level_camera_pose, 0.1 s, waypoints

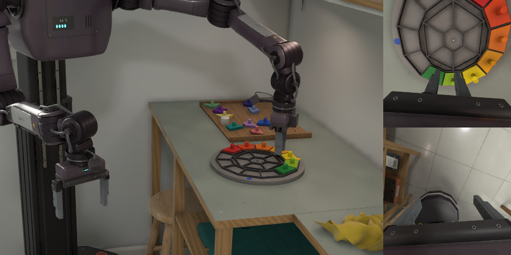R -250 654 1265, 0 100 0, -79 0 -62, 110. L 281 612 1590, 0 100 0, 39 0 92, 29. Base. Camera 1465, 1 33 94, 100 -3 0
R437664566500600500421500438110 L570653648500600500539500592029 B500500500

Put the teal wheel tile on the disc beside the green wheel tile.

R437663566500600500421500438110 L567654660500600500537500593029 B500500499
